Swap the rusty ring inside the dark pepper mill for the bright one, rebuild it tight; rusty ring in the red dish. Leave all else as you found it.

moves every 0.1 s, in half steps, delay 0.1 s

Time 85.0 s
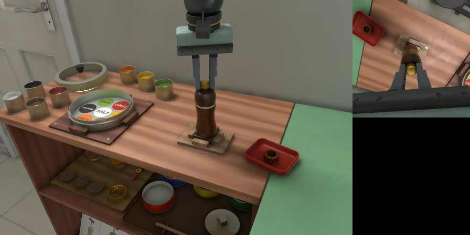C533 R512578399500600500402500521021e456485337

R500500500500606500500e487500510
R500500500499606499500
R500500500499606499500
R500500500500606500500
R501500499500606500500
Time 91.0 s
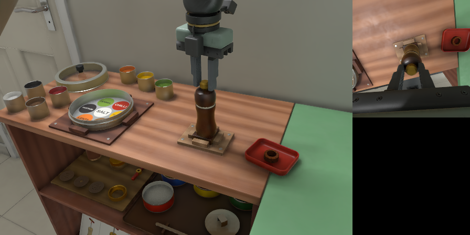C533 R512578399500600500579500438029e470489325

R500500500
R500500500500500500471
hold
hold
hold
R500500500500522500500
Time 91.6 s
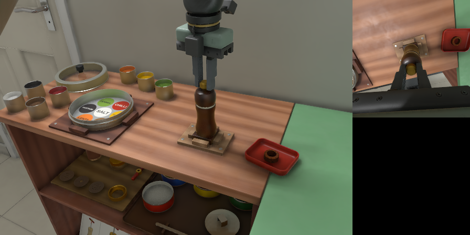C533 R512578399500600500579500438021e470489325

R500500500500564500500
R500500500500592500500
R500500500500598500500
R500500500500600500500
R500500500500600500500
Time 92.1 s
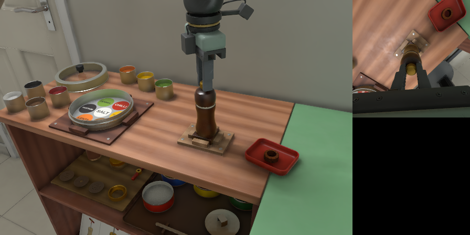C533 R512578399500600500501500400021e465487328

R500500500500600500500
R500500500500600500500
R500500500500598500500
R500500500500598500500
R500500500500600500500
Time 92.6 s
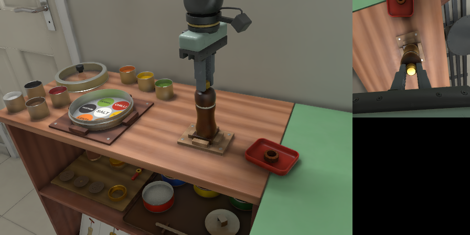C533 R512578399500600500419500441021e460486333

R500500500500600500500
R500500500500600500500
R500500500500600500500
R500500500500600500500
R500500500500600500500
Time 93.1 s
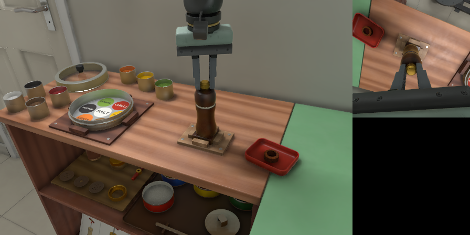C533 R512578399500600500405500532021e455485337

R500500500500600500500e491500511
R500500500500600500500
R500502500500600500500
R500502500500600500500
R500502500500600500500
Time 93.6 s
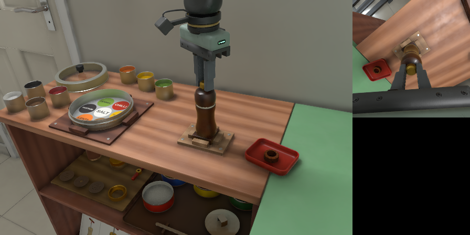C533 R512578399500600500463500593021e452485341

R500500500500600500500
R500500500500600500500
R500502500500600500500
R500502500500600500500
R500500500500598500500
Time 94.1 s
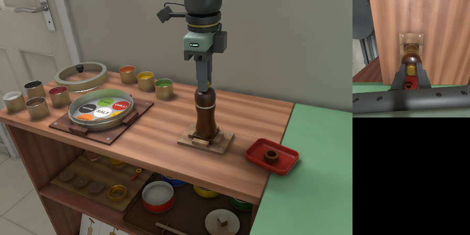C533 R512578399500600500563500578021e447485346

R500500500500598500500
R500502500500600500500
R500502500500596500500
R500500500500590500500
R500500500500582500500
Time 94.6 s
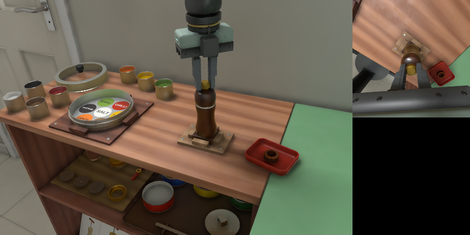C533 R512578399500600500600500500021e443487350

R500500500500574500500
R500500500500570500500
R500500500500570500500
R500500500500554500500
R500500500500528500500
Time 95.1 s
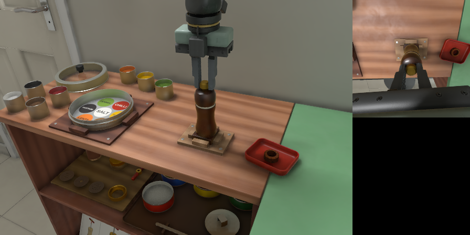C533 R512578399500600500588500453021e440488354

hold
R500500497500508500500
hold
R499500499500508500520
hold
R500500500
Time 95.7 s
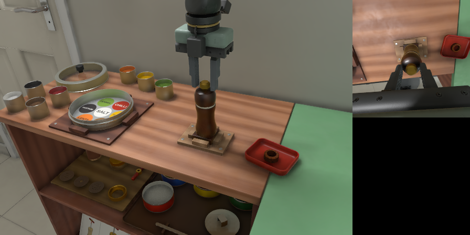C533 R512578399500600500586500449040e440488354

hold
hold
hold
R500478500
R500450500
R500424500
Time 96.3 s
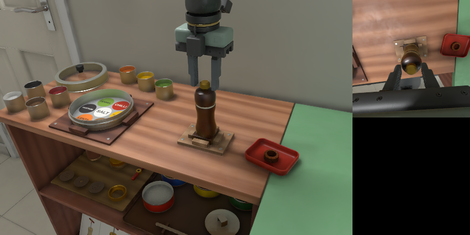C533 R512575399500600500586500448040e439487352

R500412500
R500424500
R500446500
R500472500
hold
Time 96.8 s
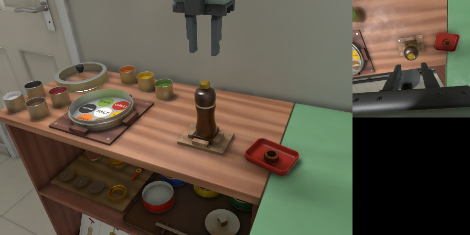C533 R512556399500600500586500448040e438484349

hold
hold
hold
hold
hold
